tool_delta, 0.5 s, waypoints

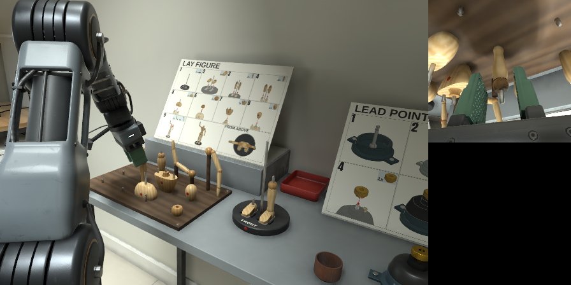R -206 308 796, 28 94 19, -55 0 83, 35. Base. Camera 387, 1 31 95, 100 -3 0

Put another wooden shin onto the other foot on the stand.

R506501530501500503500 B500500500
